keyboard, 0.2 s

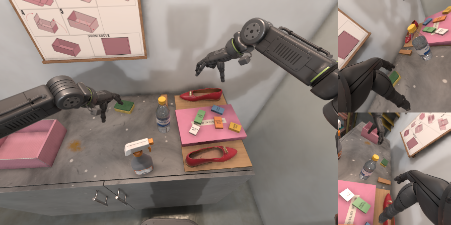R 153 382 481, -1 100 0, -91 -1 42, 81, tips 13 -10 103, 20 89 104, 5 90 105, -8 34 56, -18 33 50. L -224 463 379, -1 100 0, -45 0 -90, 81, tips 13 10 103, 20 -89 104, 5 -90 106, -8 -34 56, -18 -32 50. Base. Head 2 51. Camera 1466, -1 78 62, 100 1 0

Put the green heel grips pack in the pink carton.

R> a7 r1 s1 L> a7 f1 s1 x1 B 0 2 0.2
